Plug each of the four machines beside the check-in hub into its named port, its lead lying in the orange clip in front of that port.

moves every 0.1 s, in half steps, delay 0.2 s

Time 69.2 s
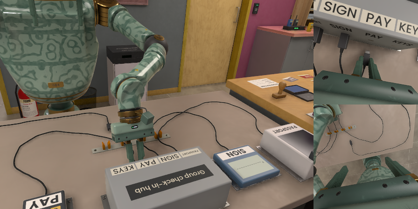C527 R433532425500600500408500462110e363484411 L496615371517590461408500461017e506552461

L500492497
hold
hold
hold
hold
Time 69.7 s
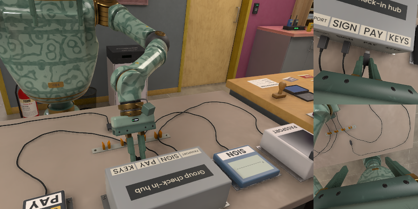C527 R433532425500600500408500462110e363484411 L497610369518589458408500461017e507549461

hold
L503498492
L507496487
L506496485
L505498486
L506498485
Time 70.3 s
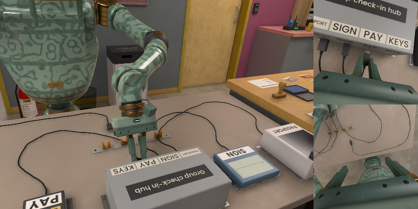C527 R433532425500600500408500462110e363484411 L498609368518589459408500461017e506549460

L509498481
L510498475
L514498471
hold
L511498478
